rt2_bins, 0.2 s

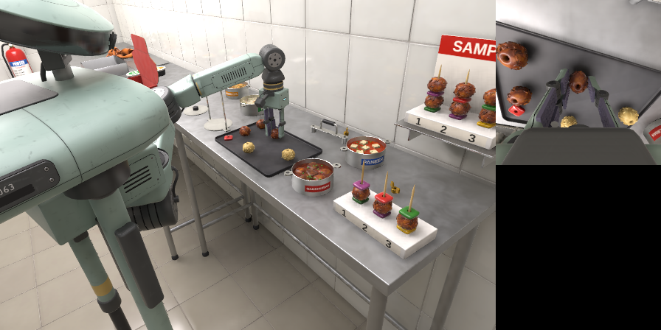R 770 59 36, 0 0 -100, -2 -100 0, 32. Base. Camera -48 -569 536, 62 59 -52, 64 -76 -10

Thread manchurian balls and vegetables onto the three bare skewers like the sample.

0 124 119 145 128 128 128 192 128 128 128
